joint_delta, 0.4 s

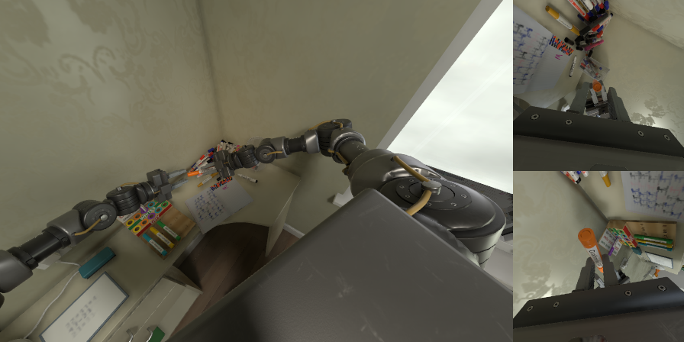R joints 62 42 -93 91 -4 1 23, 634 -124 198, 51 76 -41, -76 17 -63, 15. L joints 67 23 -96 77 -6 10 -8, 636 -36 217, 31 -89 -35, 36 -23 90, 34. Torso joints 816. Base. Camera 114 -42 758, 54 -36 -76, -56 -83 0

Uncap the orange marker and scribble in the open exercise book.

R500500500500500499500485 L488458501463506496499500 B500500500
